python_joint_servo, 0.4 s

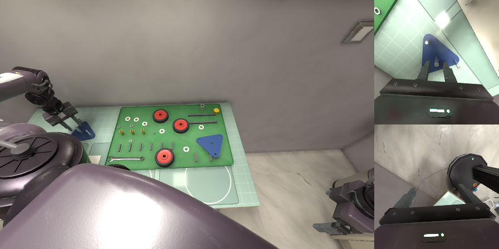R joints 127 68 -136 127 -73 4 69, 364 -290 972, 0 0 -100, -97 25 0, 110. L joints 75 99 -107 60 -62 18 131, 203 738 870, 0 0 -100, -97 24 0, 34. Torso joints 770. Base. Head 30 54. Camera 116 38 1472, 51 29 -81, 50 -87 0
right.servo_j([2.220, 1.181, -2.373, 2.222, -1.276, 0.075, 1.207])
right.gripper.move(0.110)
left.servo_j([1.301, 1.725, -1.875, 1.042, -1.081, 0.315, 2.292])
left.gripper.move(0.034)
torso.move(0.770)
base.move(0.000, 0.000, 0.000)
head.move(0.525, 0.943)

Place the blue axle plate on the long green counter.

right.servo_j([2.221, 1.182, -2.373, 2.223, -1.277, 0.074, 1.206])
left.servo_j([1.261, 1.672, -1.974, 1.018, -0.948, 0.380, 2.365])
head.move(0.523, 0.942)
